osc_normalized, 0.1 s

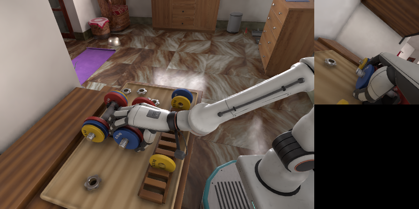R 670 -50 73, 53 -16 -83, 79 -26 56, 98, tips 35 14 178, 32 125 178, 6 140 178, -18 140 172, -40 147 146. Base. Camera 543 379 596, 2 -76 -65, -100 1 -4

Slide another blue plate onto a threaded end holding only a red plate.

[-0.005, -0.014, 0.001, 0.000, 0.000, 0.000, -0.22, 0.000, 0.000, 0.000, 0.000, 0.000, 0.000, 0.000, 0.000, 0.000, 0.000, 0.000, 0.000, 0.000, 0.000, 0.000, 0.000, 0.000, 0.000]
